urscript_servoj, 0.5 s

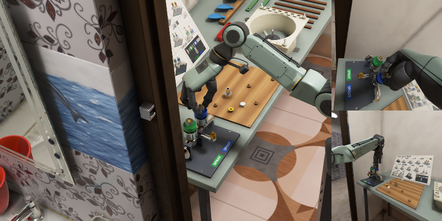R joints -65 8 109 30 -89 -43, 184 488 144, -3 4 -100, -42 91 4, 10, tips 14 40 147, 39 66 149, 8 72 149, -13 49 74. Torso joints 789. Camera -1084 283 1347, 71 18 -68, 15 -98 -10
servoj([-1.1262, 0.1406, 1.9000, 0.5172, -1.5612, -0.7492])
rq_move(232)
set_thumb([0.014, 0.040, 0.147])
set_index([0.039, 0.066, 0.149])
set_middle([0.008, 0.072, 0.149])
set_ring([-0.013, 0.049, 0.074])
set_torso([0.789])

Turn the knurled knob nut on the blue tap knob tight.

servoj([-1.3304, 0.0230, 2.0442, -0.0080, -1.3722, 0.0039])
rq_move(255)
set_thumb([0.027, 0.086, 0.124])
set_index([0.026, 0.043, 0.136])
set_middle([0.007, 0.050, 0.138])
set_ring([-0.013, 0.050, 0.069])
